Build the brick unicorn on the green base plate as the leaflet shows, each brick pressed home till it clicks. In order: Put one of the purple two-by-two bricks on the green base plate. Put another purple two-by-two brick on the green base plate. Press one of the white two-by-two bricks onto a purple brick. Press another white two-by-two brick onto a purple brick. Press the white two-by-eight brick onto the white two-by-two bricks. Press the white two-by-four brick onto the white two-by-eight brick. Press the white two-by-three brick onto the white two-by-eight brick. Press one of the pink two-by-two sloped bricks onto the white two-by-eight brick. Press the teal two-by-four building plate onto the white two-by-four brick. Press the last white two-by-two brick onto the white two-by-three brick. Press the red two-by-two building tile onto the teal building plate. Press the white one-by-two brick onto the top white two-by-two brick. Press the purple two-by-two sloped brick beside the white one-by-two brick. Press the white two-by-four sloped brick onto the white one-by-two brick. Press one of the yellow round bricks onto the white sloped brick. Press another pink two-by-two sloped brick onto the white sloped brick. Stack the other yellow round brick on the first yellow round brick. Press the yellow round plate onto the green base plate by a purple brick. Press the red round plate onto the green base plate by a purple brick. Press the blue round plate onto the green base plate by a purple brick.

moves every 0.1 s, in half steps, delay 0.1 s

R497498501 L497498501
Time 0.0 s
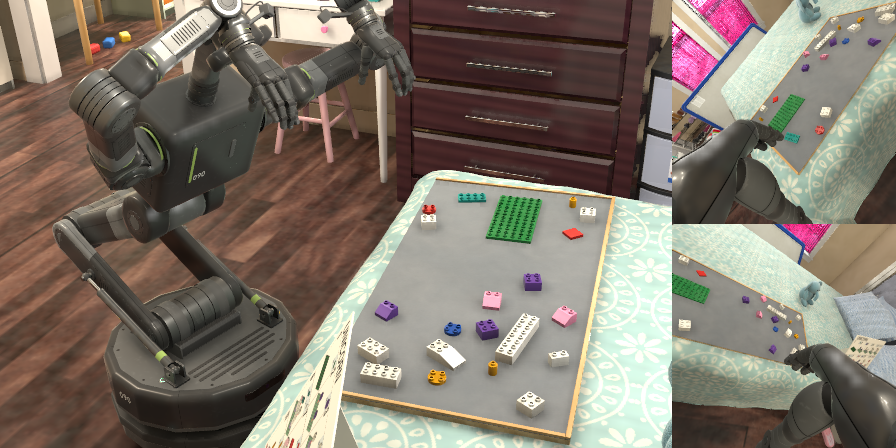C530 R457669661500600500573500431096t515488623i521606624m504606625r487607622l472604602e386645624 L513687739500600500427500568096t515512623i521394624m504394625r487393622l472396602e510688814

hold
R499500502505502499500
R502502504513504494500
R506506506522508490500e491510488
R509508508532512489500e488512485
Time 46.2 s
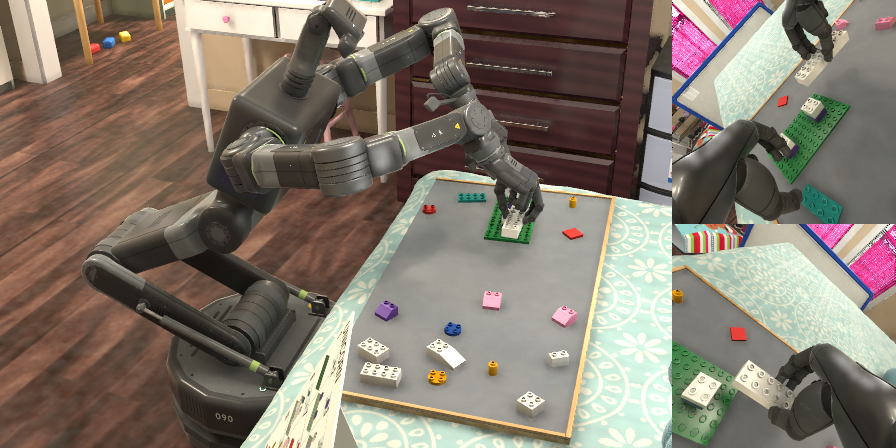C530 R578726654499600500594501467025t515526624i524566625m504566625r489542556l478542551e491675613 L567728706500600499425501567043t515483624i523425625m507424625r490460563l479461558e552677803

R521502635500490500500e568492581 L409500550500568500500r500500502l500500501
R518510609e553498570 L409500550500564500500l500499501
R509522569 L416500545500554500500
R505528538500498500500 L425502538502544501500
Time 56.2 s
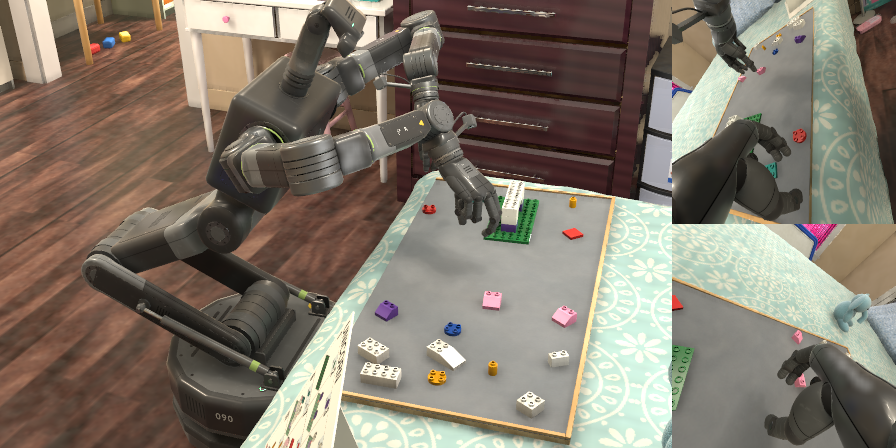C530 R552724635500600498567499425047t515515624i523578625m506578625r490540566l479539560e476671605 L538728722500600500483500598043t515483624i523425625m507424625r490460566l479461560e543684824

R425502381500550500500
R425502381499552502500e431518472
R425502381501552503500
R425502381502550501500
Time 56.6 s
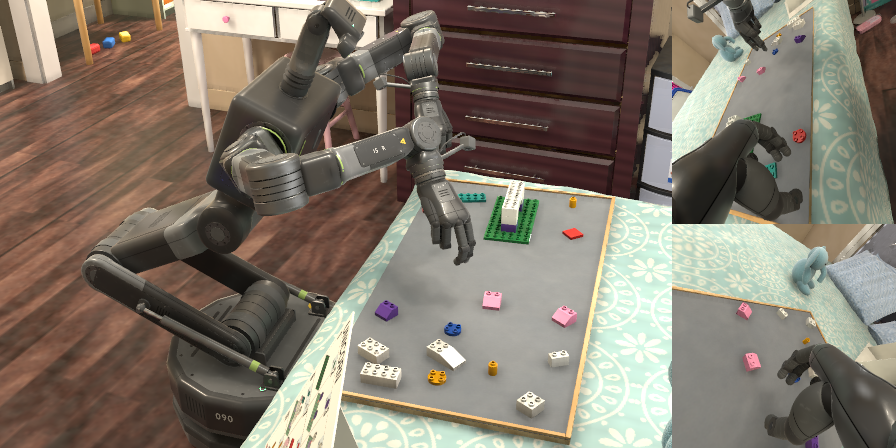C530 R539725613500600499539499408047t515515624i523578625m506578625r490540566l479539560e461676597 L538728722500600500483500598043t515483624i523425625m507424625r490460566l479461560e544684824

R424506379500550500500
R424508379500550500500e437528485
R423510380500548500500
R422512378500546500500
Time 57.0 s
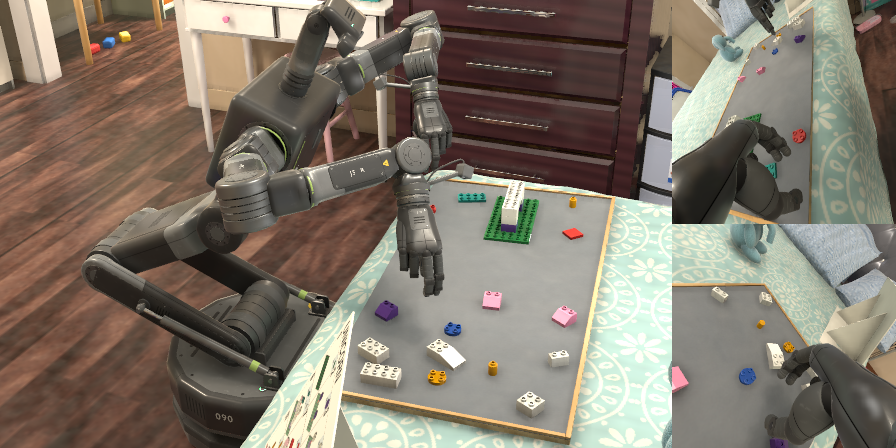C530 R525726590500600501507501400047t515515624i523578625m506578625r490540566l479539560e448681593 L538728722500600500483500598043t515483624i523425625m507424625r490460566l479461560e543684824

R423516380499542502500
R424522379497538501500
R427526385498534499500
R435536399498528499500e466522502
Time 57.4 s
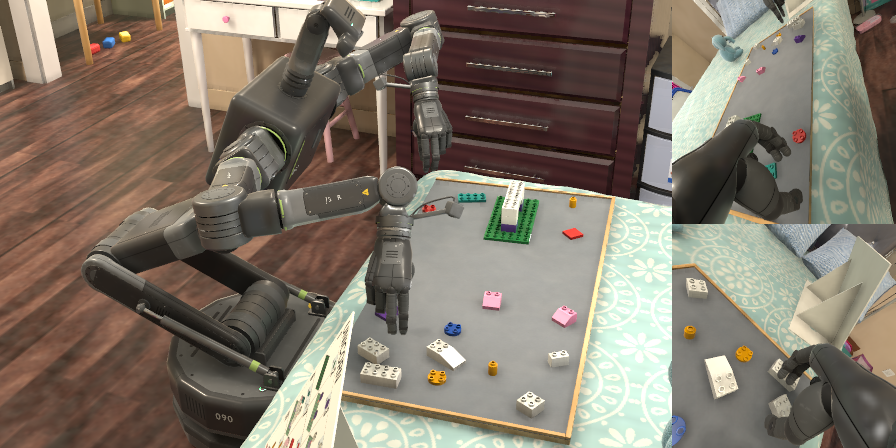C530 R511730566500600501480501402047t515515624i523578625m506578625r490540566l479539560e437688591 L538729722500600500483500598043t515483624i523425625m507424625r490460566l479461560e543684824

R448542424500520500500
R470542453497510501500
R486536480
R498520496
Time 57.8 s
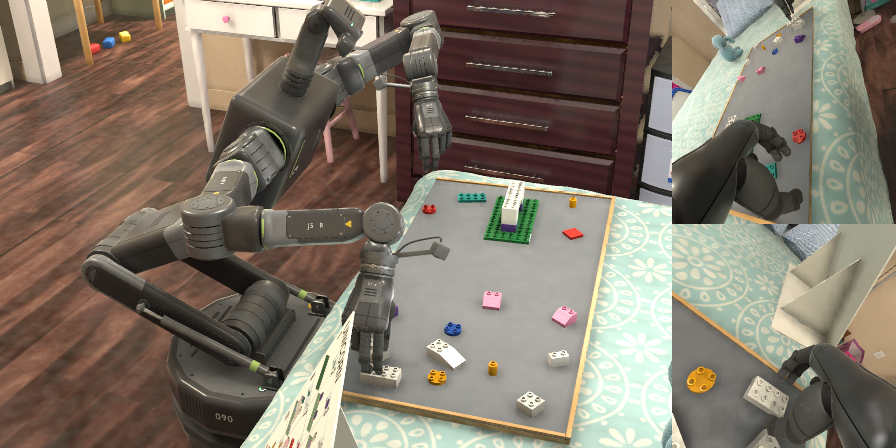C530 R502738552500600501469501405047t515515624i523578625m506578625r490540566l479539560e431692591 L537728722500600500483500598043t515483624i523425625m507424625r490460566l479461560e543684824

R499506502500500500500
hold
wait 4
R501496505
R501494505
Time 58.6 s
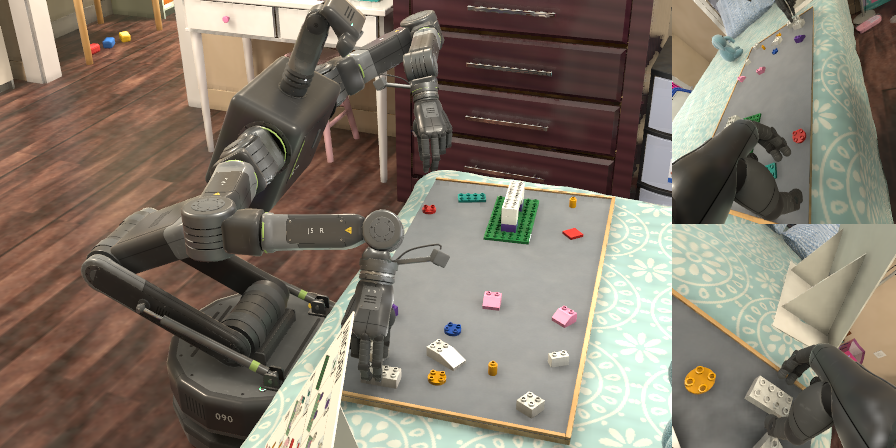C530 R502740552500600501468501405047t515515624i523578625m506578625r490540566l479539560e431692591 L538729722500600500483500598043t515483624i523425625m507424625r490460566l479461560e543684824

hold
hold
hold
R501508498498502499500
R500518496t500503500i500498501m500497500
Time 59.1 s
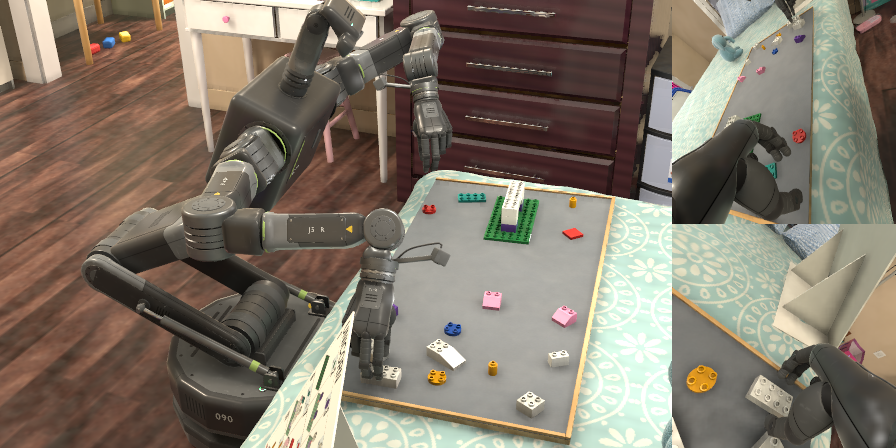C530 R502740553500600501468501405047t515515624i523578625m506578625r490540566l479539560e432692591 L537729722500600500483500598043t515483624i523425625m507424625r490460566l479461560e543684824

R500522496t500505500i500496501m500495500
R501516498500502500500t500505500i500496500m500495500
R499510502t500505500i500494500m500495500
Rt500504500i500494500m500495500
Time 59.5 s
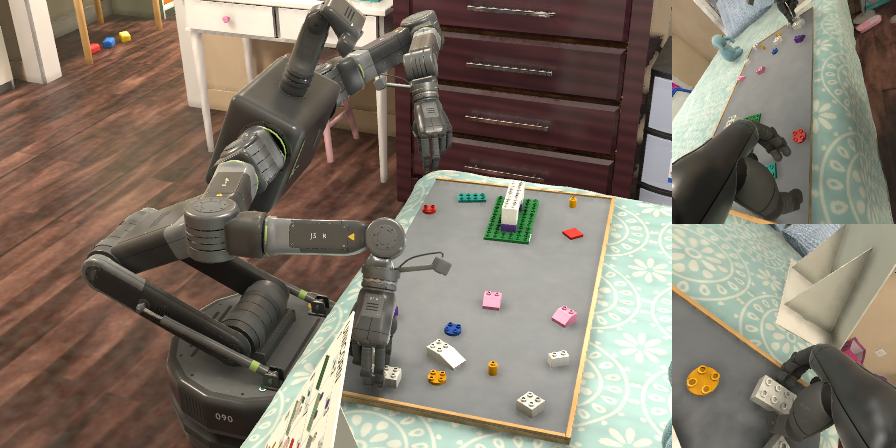C530 R503744552500600500467500406038t515520624i523574626m506573625r490540566l479539560e432693591 L537729722500600500483500598043t515483624i523425625m507424625r490460566l479461560e544684824

Rt500504500i500495500m500495500
R499498502t500504500i500494500m500495500
Rt500505500i500494500m500495500
Rt500501500i500499500m500499500
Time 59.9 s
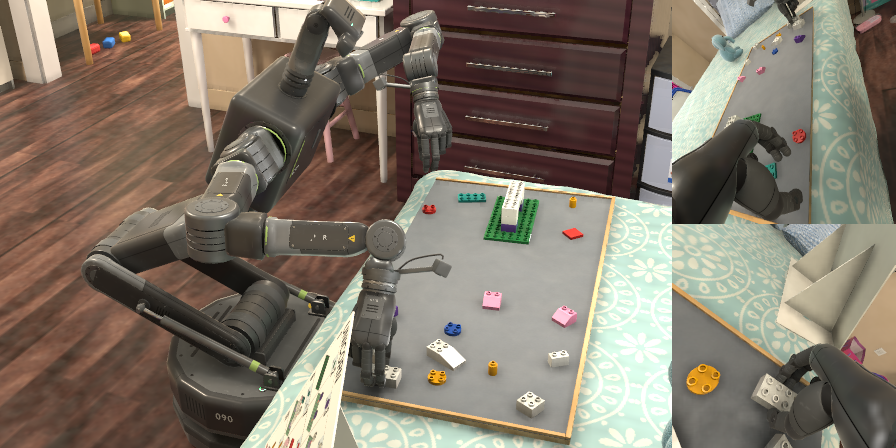C530 R502744552500600500467500406029t515523625i524567626m506567626r490540566l479539560e432693591 L537729722500600500483500598043t515483624i523425625m507424625r490460566l479461560e543684824

Rt501517496i499493498m500493497r500500498l500500499
R501488505t503533488i498485494m499485493r500500497l500500497
R505470510t505543480i497479492m499480490l501500497
R520452533498494499500t505541481r500500497
R539446566500486500500t505541481i498477492m499479491r500500497l501501497
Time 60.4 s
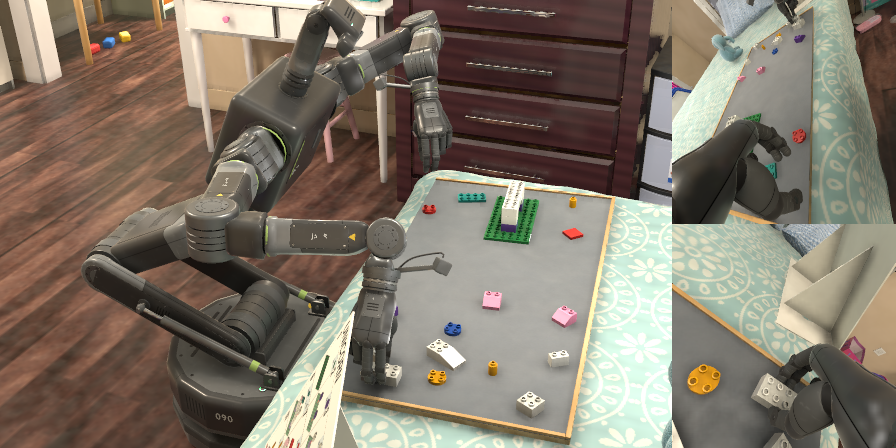C530 R503743552500600500467500406025t515526624i523566625m506566625r490540564l479539557e433693591 L538729722500600500483500598043t515483624i523425625m507424625r490460566l479461560e544684824

R559450599500476500500m499479490e537468504
R572458619500468500500t504541481r500500497l500500498e545462504
R579466628500462500500r500501497l500500498
R577474627500458500500
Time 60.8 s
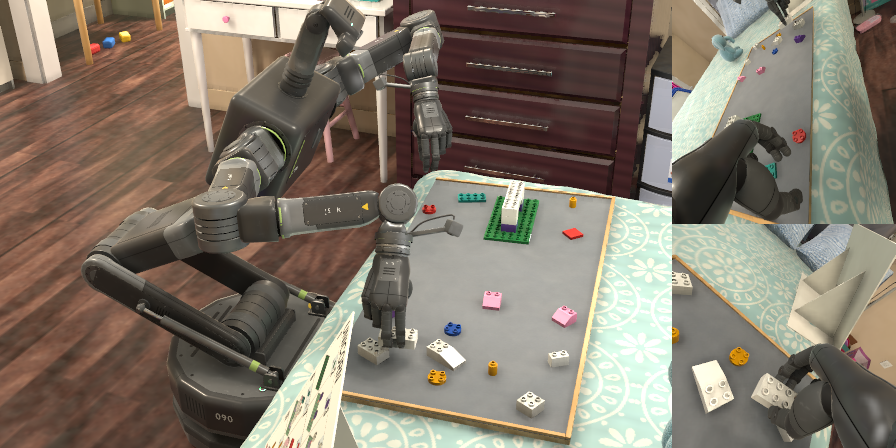C530 R513734568501600500480500402025t516526624i525566626m505566625r490540561l479540554e438688591 L538729722500600500483500598043t515483624i523425625m507424625r490460566l479461560e543684824

R577474627502452501500
R575476626503448499500r500501498l500501498e564466514
R574478625503448499500e565464516
R575480623501446498500e566466519
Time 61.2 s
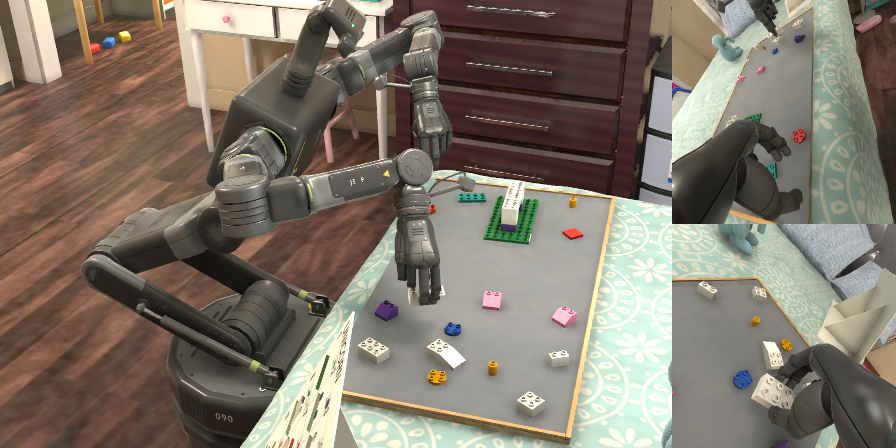C530 R527730592500600500510500400025t515526624i525566626m505566625r490541558l479540553e449682593 L538728722500600500483500598043t515483624i523425625m507424625r490460566l479461560e544684824

R576480624501444498500r500501499l500501499e570466524
R575482623502444501500
R576480621502444501500
R574482620503446499500
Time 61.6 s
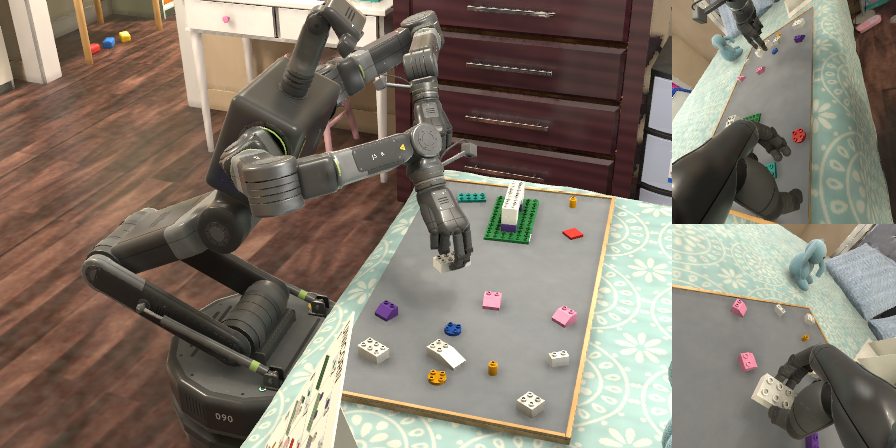C530 R542726615500600500544500410025t515526624i525566626m505566625r490542556l478541551e462675597 L538729722500600500483500598043t515483624i523425625m507424625r490460566l479461560e544684824

R574482620501446498500e575478539
R576484624501446498500e578478545
R577484627501448498500e583482553
R576486624503452499500e582492555
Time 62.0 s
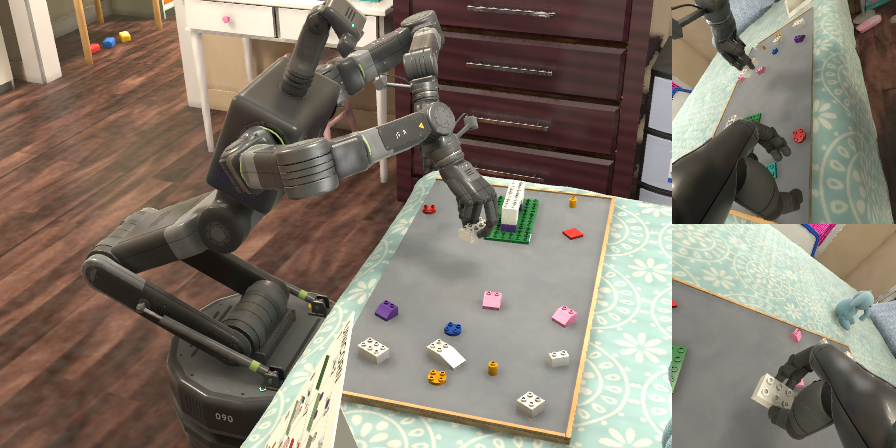C530 R556723638499600501573501431025t515526624i525566626m505566625r490542556l478542551e476671605 L538728722500600500483500598043t515483624i523425625m507424625r490460566l479461560e544684824

R578486625503456499500e584494563
R578490625501458498500e584498570
R574494620501464498500e581502575
R565504605501472498500
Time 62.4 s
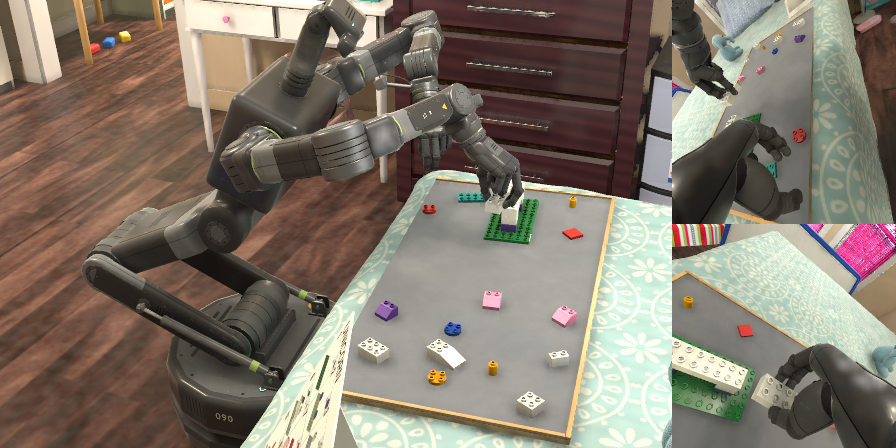C530 R571721663498600501590502456025t515526624i525566626m505566625r490542556l478542551e492669617 L538729722500600500483500598043t515483624i523425625m507424625r490460566l479461560e543684824

R548514579501482498500
R530522547i496477491r499501499
R512522519
R504512505501500498500
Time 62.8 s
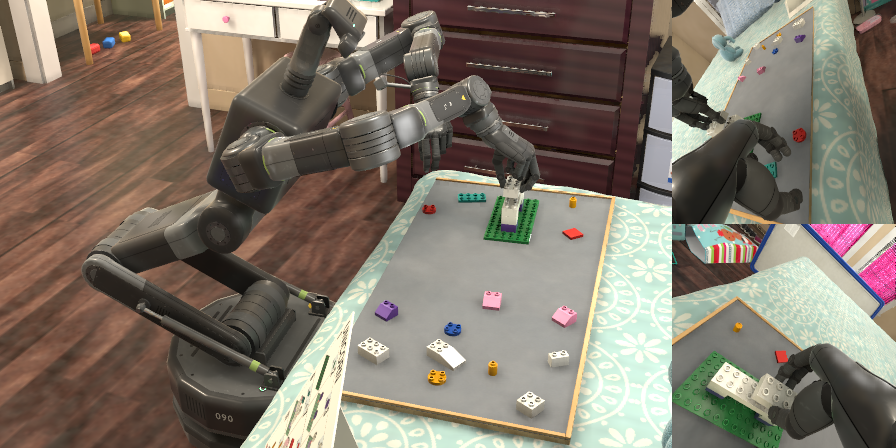C530 R581724679498600501595502469025t515526624i525566626m505566625r490543556l478542551e503671628 L538729722500600500483500598043t515483624i523425625m507424625r490460566l479461560e544684824

hold
hold
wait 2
R497498498
R496498495
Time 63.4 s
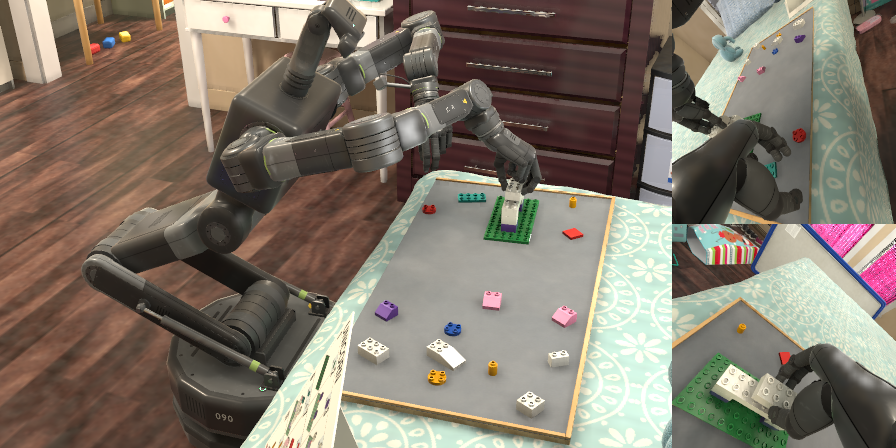C530 R581726680499600501595502470025t515526624i524566626m505566625r489543556l478542551e503672628 L538729722500600500483500598043t515483624i523425625m507424625r490460566l479461560e544684824

R496498495
hold
hold
R496502500501500498500
R492506502
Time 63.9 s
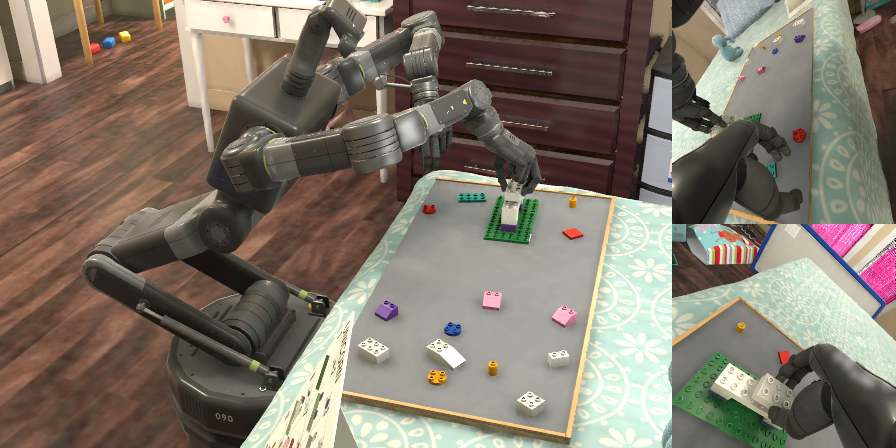C530 R581726680499600501595502470025t515526624i524566626m505566625r489543556l478542551e503672628 L538729722500600500483500598043t515483624i523425625m507424625r490460566l479461560e544684824

R493510500501500498500
R496508500
R499506497
R502502497
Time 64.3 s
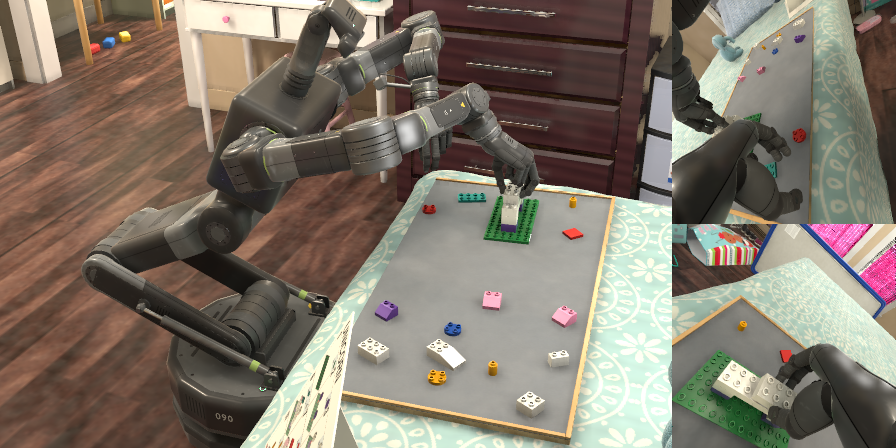C530 R580728680499600502595501470025t515526624i524566625m505566625r489543556l478542551e503673627 L538729722500600500483500598043t515483624i523425625m507424625r490460566l479461560e544684824

R503502499
R501502503
R495502504
R492502505
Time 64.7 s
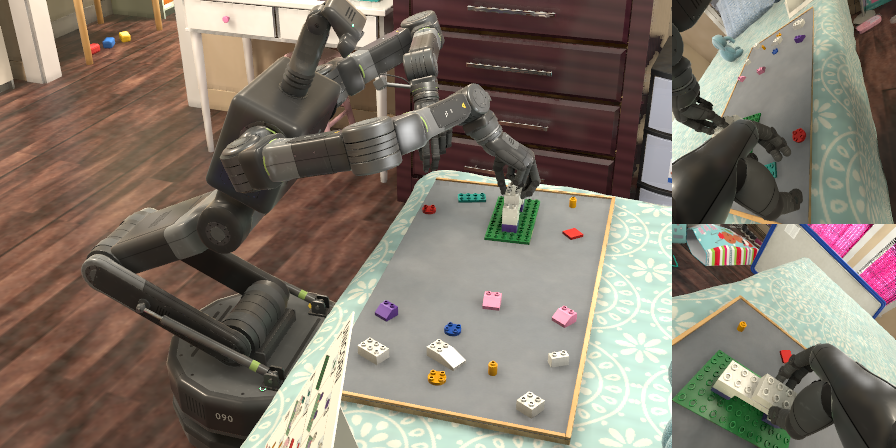C530 R581728680500600502595501469025t515526624i524566625m505566625r489543556l478542551e503674627 L538729722500600500483500598043t515483624i523425625m507424625r490460566l479461560e544684824

R490502501
R492502498i496476491m501479491
R496502495
R500502493
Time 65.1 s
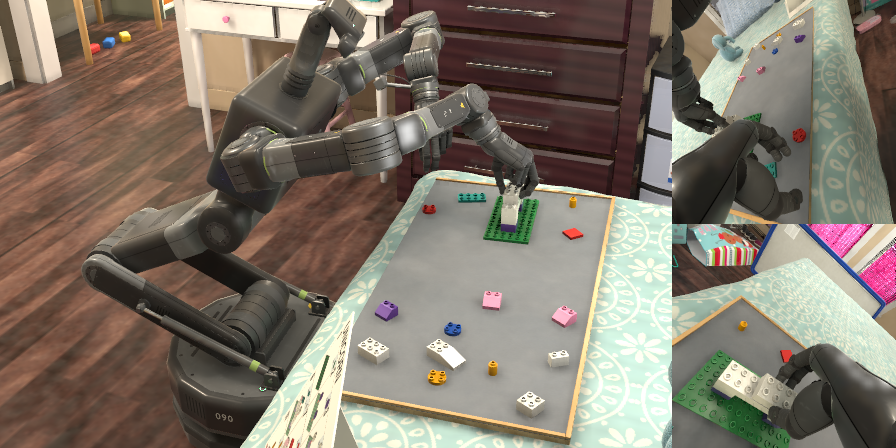C530 R580728680500600502595501470025t515526624i523566625m506566625r489543556l478542551e503673627 L538729722500600500483500598043t515483624i523425625m507424625r490460566l479461560e544684824

R500504496
R498506499i499477491m498480492e501498503
R497514501
R497520501
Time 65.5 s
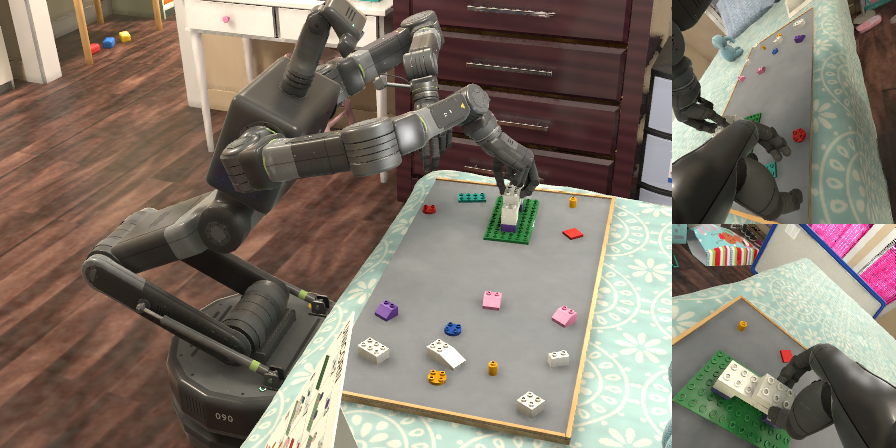C530 R580728680500600502595501470025t515526624i522566625m507566625r489543556l478542551e503673627 L538729722500600500483500598043t515483624i523425625m507424625r490460566l479461560e544684824

R497528501
R498532499
R498532499i498478492m498479490
hold
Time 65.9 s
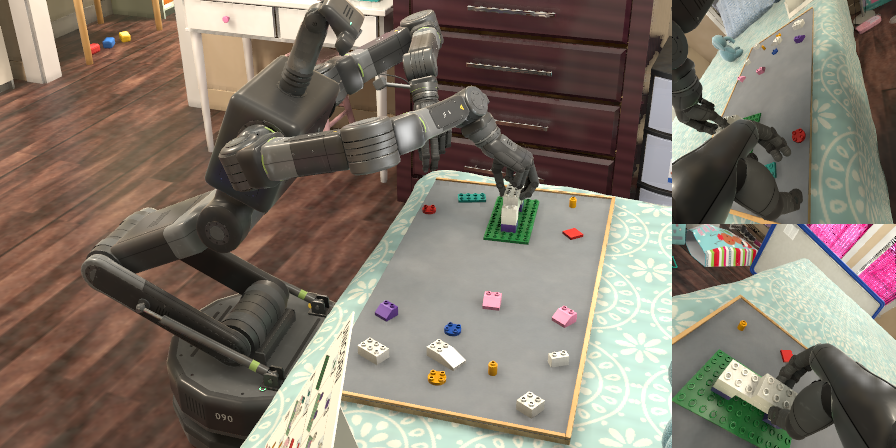C530 R581729680501600502595500469025t515526624i522565625m507566625r489543556l478542551e503674627 L537729722500600500483500598043t515483624i523425625m507424625r490460566l479461560e544684824

hold
R496514500
R496504500t504533488i499484495m500485494
R496500500t501512497i500494498m500495498
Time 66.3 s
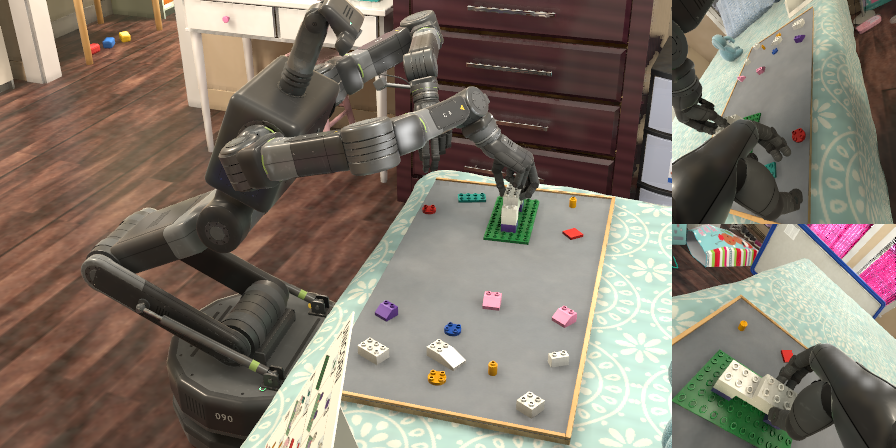C530 R581729680500600502595500470025t514525624i522565625m505565624r489543556l478542551e503674627 L538729722500600500483500598043t515483624i523425625m507424625r490460566l479461560e544684824

R496498500t500499500i500501500m500501500
Rt500499500m500501500
R496494500t500499500i499502500m500501500
R494478499t500499500i500502500m500502500
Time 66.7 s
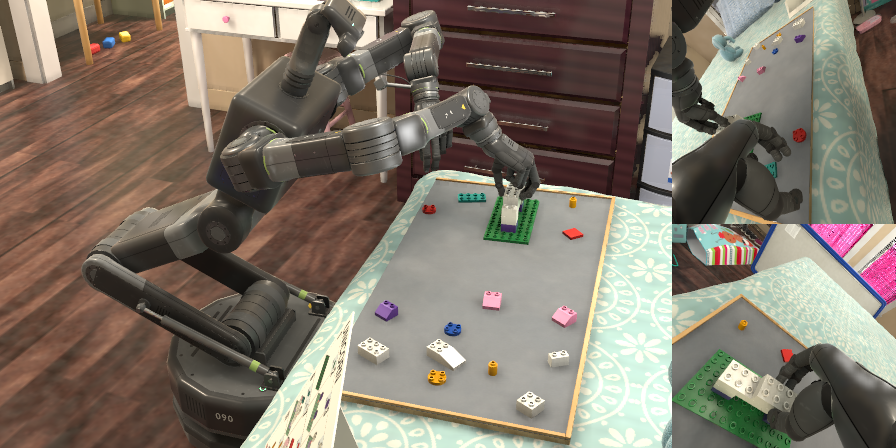C530 R581729680500600502595501470029t514523625i523567625m505567625r489543556l478542551e503674627 L538729722500600500483500598043t515483624i523425625m507424625r490460566l479461560e544684824

R489460491t500497500i500504500m500504500
R473448464501494498500t500492499i500509500m500511500r500498504l500499504e466480467
R449452434500488500500t500493500i501509500m501509500r500499504l500499503e439484439
R427466401500480500500i501506500r500498507l501498505e408498409
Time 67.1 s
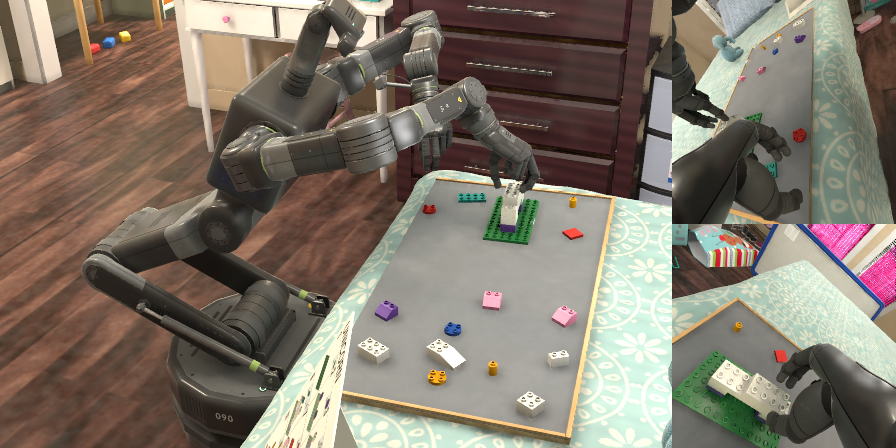C530 R578722676500600502596501472042t514517624i523574625m505575625r490542558l478541553e501671625 L538728723500600500483500598043t515483624i523425625m507424625r490460566l479461560e543684824

R414480384500476500500t501499500r500499504l500500503
R406492374500470500500r500500503l500501503
R404496373500466500500r500500502l500500502
R406498374499462502500t500501500r500500502l501500502e358550422
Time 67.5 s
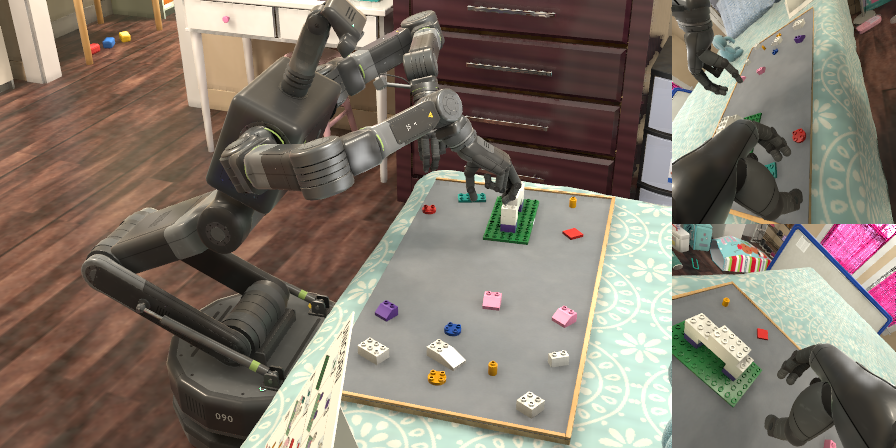C530 R562718654500600502599500488048t515515624i524578625m506578625r490541563l478541557e480673606 L538729722500600500483500598043t515483624i523425625m507424625r490460566l479461560e543684824

R406500374499460502500r500500502e359550439
R406500377499460502500r500500502l501500501
R407500375500458500500l500499501
R407504375499458502500r500499501
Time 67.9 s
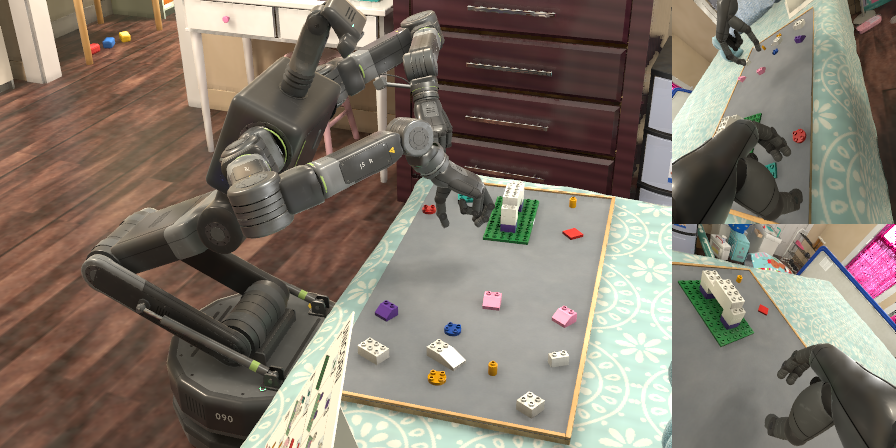C530 R544719630500600501599500513047t515516624i524578625m506578625r490541566l479540559e454683593 L537728722500600500483500598043t515483624i523425625m507424625r490460566l479461560e544684824

R407506375497458501500l500499501
R406512377497458501500
R408514378498458499500
R407520375500460500500
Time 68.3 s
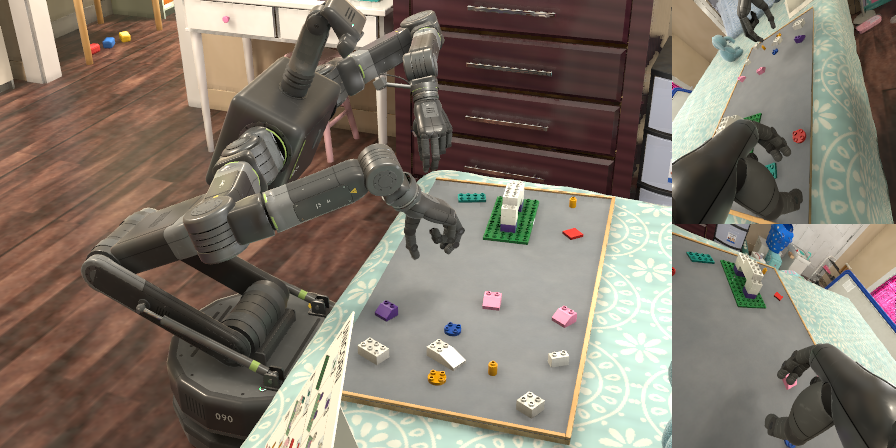C530 R527720607500600501592500539047t515516624i524578625m506578625r490540566l478539560e434693591 L537728722500600500483500598043t515483624i523425625m507424625r490460566l479461560e544684824

R408526378498462499500
R408536378497466501500
R413542386497468501500
R427550401499474502500
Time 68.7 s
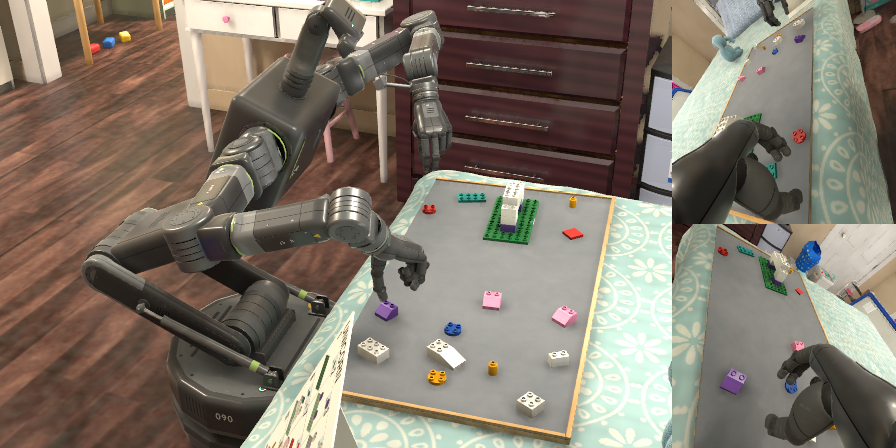C530 R510726583501600500580499560047t515516624i524578625m506578625r490540566l478539560e424698592 L537728722500600500483500598043t515483624i523425625m507424625r490460566l479461560e544684824

R442556422499482502500
R464554455497490501500
R482544480
R495524497
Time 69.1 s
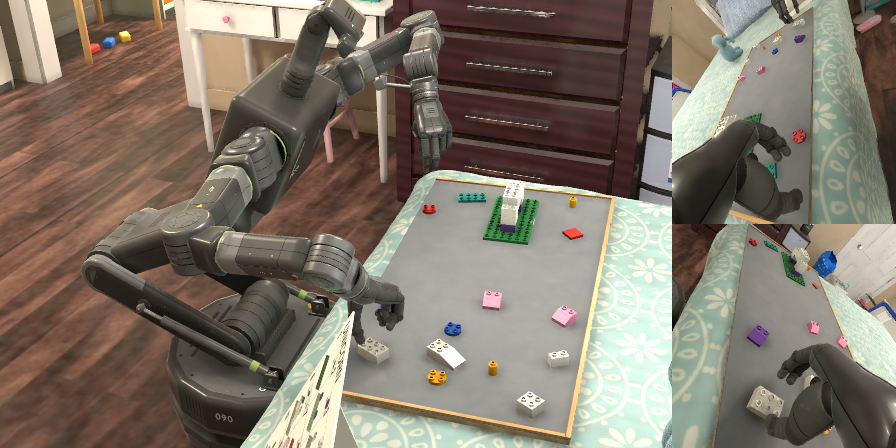C530 R500737569500600500573499568047t515516624i524578625m506578625r490540566l478539560e422700592 L538729722500600500483500598043t515483624i523425625m507424625r490460566l479461560e544684824

hold
hold
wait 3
R501496505
hold
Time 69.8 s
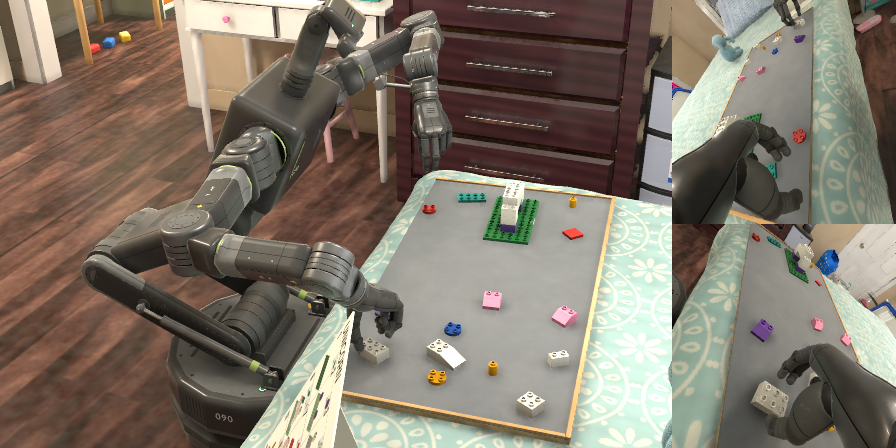C530 R500739569500600500573500568047t515516624i524578625m506578625r490540566l478539560e421700592 L537729722500600500483500598043t515483624i523425625m507424625r490460566l479461560e544684824

hold
hold
R499510502
R500522500502500501500t500502500i500497500m500498500
R500526500t500505500i500495500m500496500
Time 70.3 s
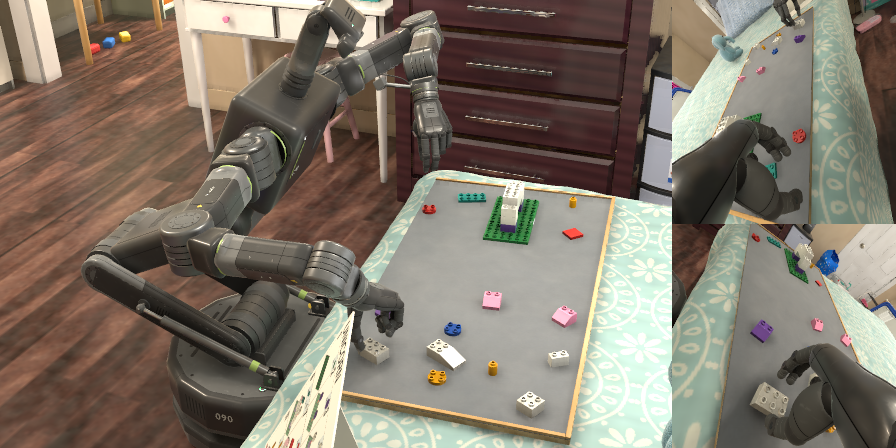C530 R500739569500600500573500568047t515516624i524578625m506578625r490540566l478539560e421700592 L537729722500600500483500598043t515483624i523425625m507424625r490460566l479461560e544684824

R500520500
R499510502t500504500i500495500m500496500
R499506502t500503500i500495500m500496500
Rt500503500i500495500m500496500
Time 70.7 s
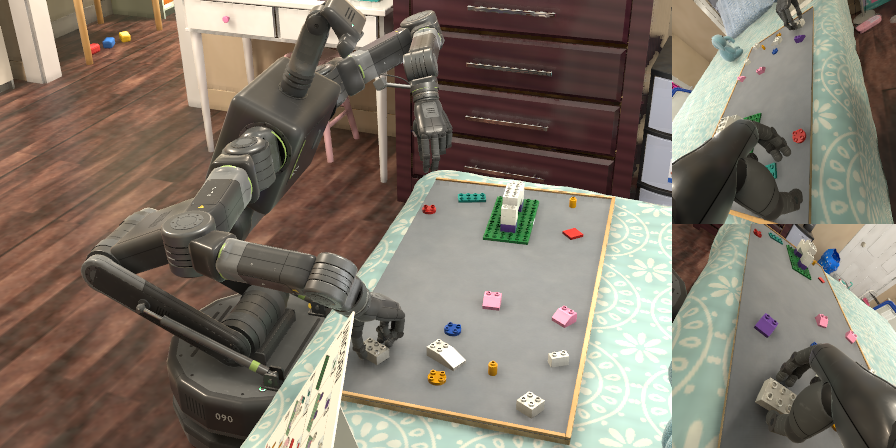C530 R500744569500600501573500568037t515521624i524572625m506574625r490540566l478539560e422700592 L538729722500600500483500598043t515483624i523425625m507424625r490460566l479461560e544684824

Rt500503500i500495500m501496500
Rt500504500i500495500m501496500
Rt500499500i501500500m500496501
Ri500501500m500496501
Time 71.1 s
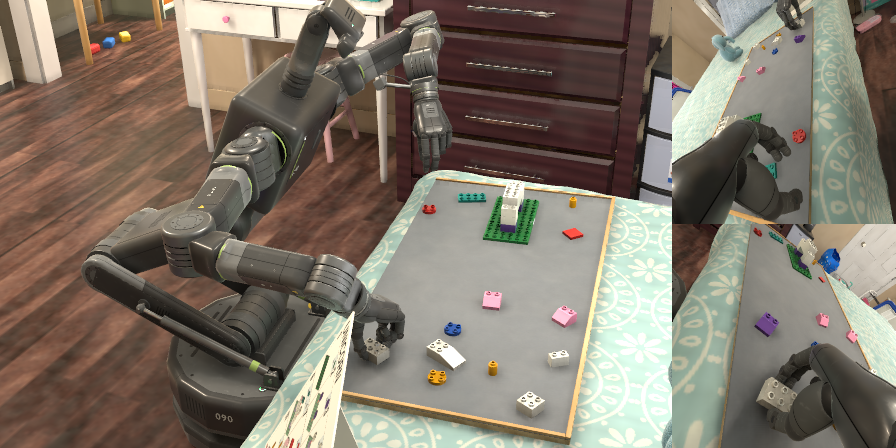C530 R501745569500600500573500568030t515523624i524567626m507569625r490540566l478539560e422701592 L537729722500600500483500598043t515483624i523425625m507424625r490460566l479461560e544684824

R500486504t500501500i500498500m500501500
R501466505t501519496i499490498m500494497r500500498l501500499
R514442523500502500500t503534489i498483495m499487494r500500497l501500497
R533426550500508500500t505543481i497478491m499481491
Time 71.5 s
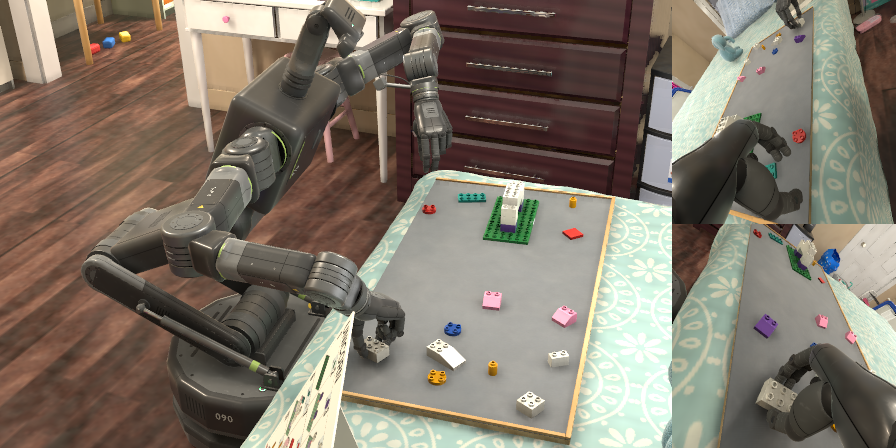C530 R501742569500600500573500568028t515524624i524566626m507567625r490540566l478539559e422700592 L538729722500600500483500598043t515483624i523425625m507424625r490460566l479461560e544684824

R555422583500514500500t505541481r500500497l501500497
R569428606500522500500t505541481i496477491m499479491r500500497l501501497
R580438619500526500500t506541481
R583448626500530500500r500500497l500500498
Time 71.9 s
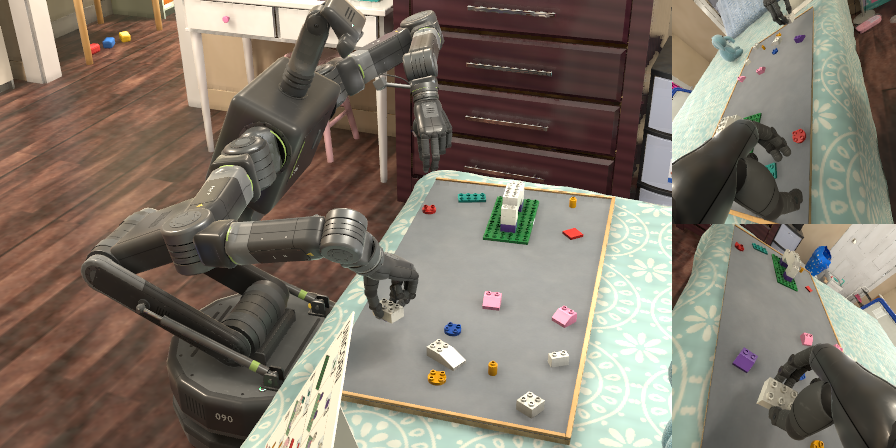C530 R510729582500600500578500562025t514526624i525566625m507567625r490540562l479539556e423699592 L537729722500600500483500598043t515483624i523425625m507424625r490460566l479461560e544684824

R584456627500532500500l500500498e550480491
R584464627500534500500r500501497l500500498e558476493
R584468627501534498500e573468495
R585476629501536498500e587466499
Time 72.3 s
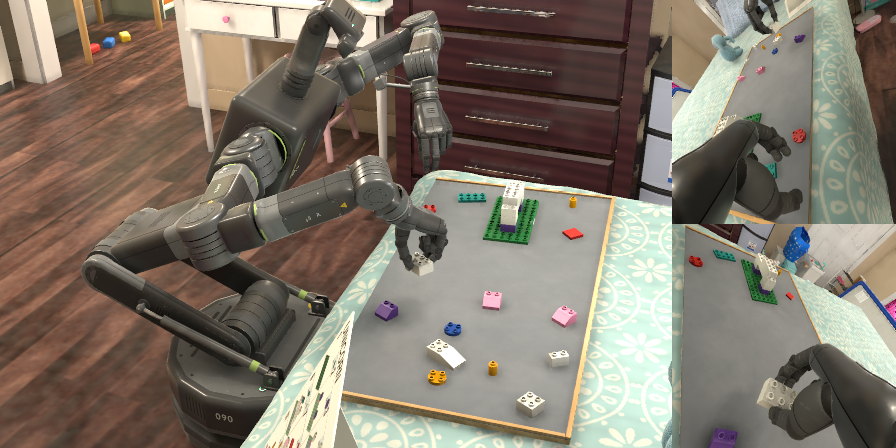C530 R525721606499600500589501545025t514526624i524566625m507567625r490540559l479540553e432696591 L538729722500600500483500598043t515483624i523425625m507424625r490460566l479461560e544684824

R585482629501538498500r500501498l500501499e600462505
R586488628500540500500e614460513
R587492630500540500500e630456525
R585492629500538500500t507541481r500502499l500501499e633450539
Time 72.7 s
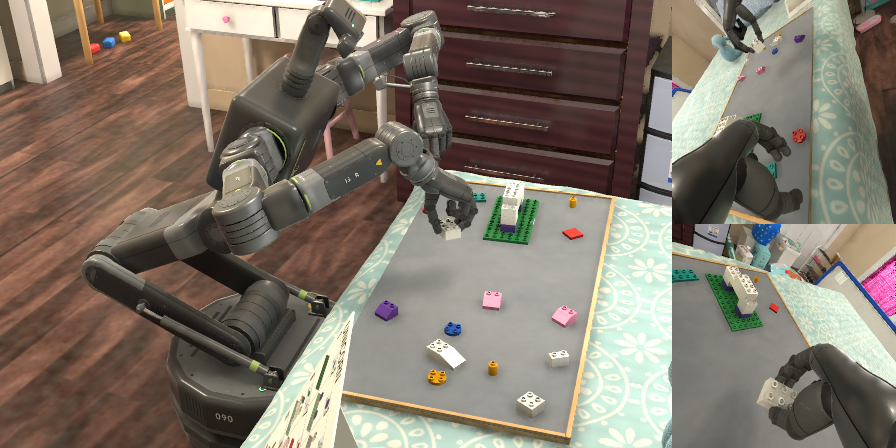C530 R542718630499600500597501522025t514526624i524566625m507567625r490541557l478541552e450689592 L538729722500600500483500598043t515483624i523425625m507424625r490460566l479461560e544684824

R587496630503538499500e640452555
R588494629501538498500e641452572
R586498628501536498500e637458586
R587498630501534498500e634464603
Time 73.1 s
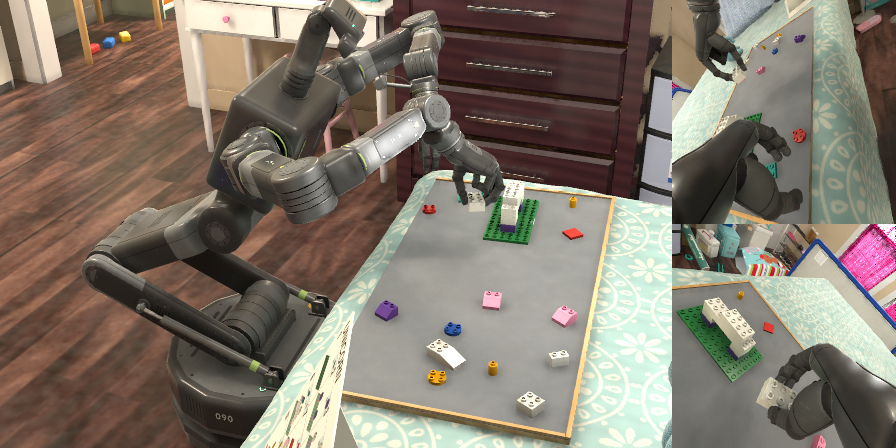C530 R558717654498600501600502498025t516526624i524566625m507566625r490543556l478542551e476679601 L538729722500600500483500598043t515483624i523425625m507424625r490460566l479461560e544684824

R587500630501532498500e627472618
R587502630500528500500e617478630
R579512621500524500500e599490629
R567522602501518498500
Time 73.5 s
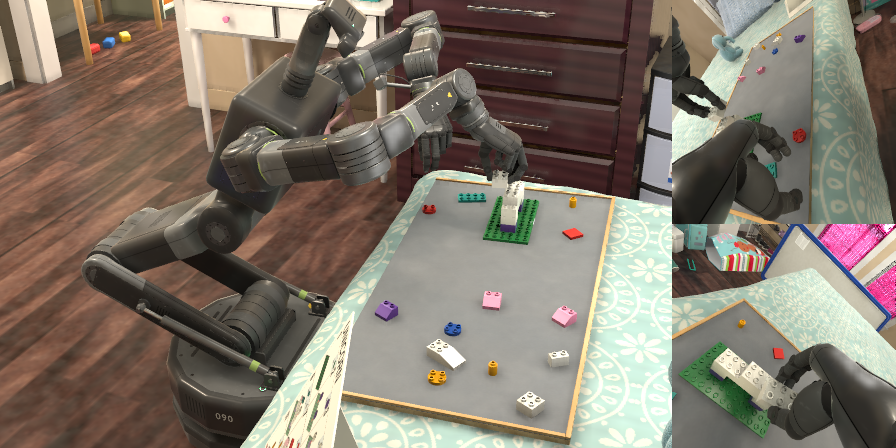C530 R575717679498600501597502477025t516526624i524566625m507566625r490543556l478542551e500673623 L538729722500600500483500598043t515483624i523425625m507424625r490460566l479461560e544684824

R546532570499512497500
R525540539
R509532512501502498500
hold
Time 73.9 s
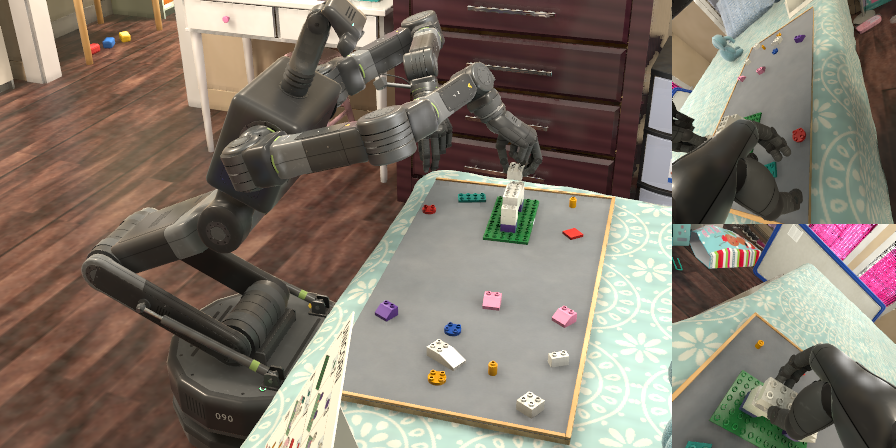C530 R585723695499600500595501469025t516526624i524566625m507566625r490543556l478542551e511675640 L538729723500600500483500598043t515483624i523425625m507424625r490460566l479461560e544684824

hold
hold
hold
hold
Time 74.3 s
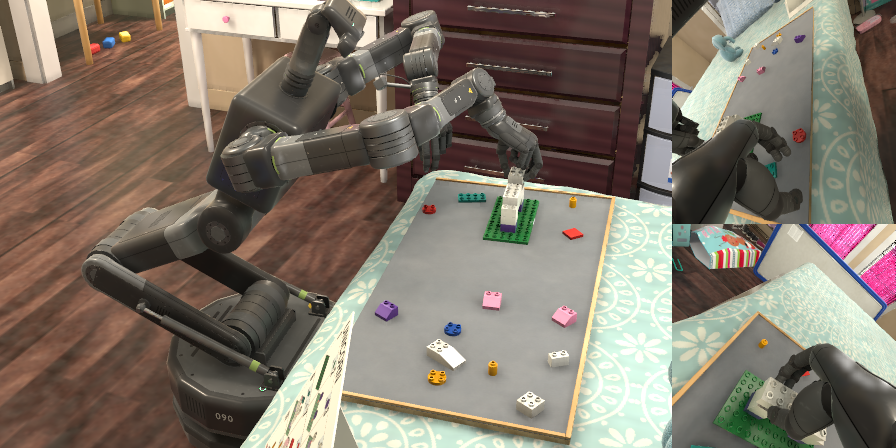C530 R585725695499600501595501468025t516526624i524566625m507566625r490543556l478542551e511676640 L538729722500600500483500598043t515483624i523425625m507424625r490460566l479461560e544684824

hold
R498498496
R496498495
hold
hold
